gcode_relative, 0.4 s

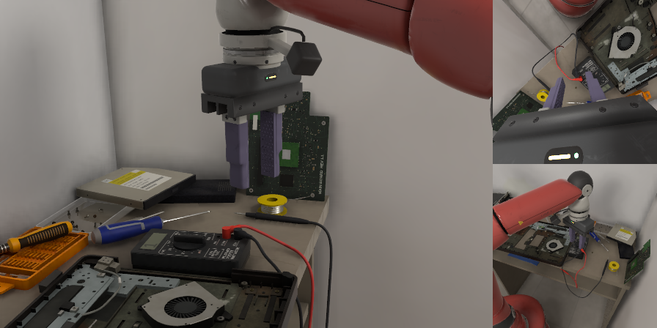R 429 48 866, 0 0 -100, -32 95 0, 40. Camera -128 364 1081, 83 -46 -31, -49 -87 -2

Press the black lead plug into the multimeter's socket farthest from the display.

M2
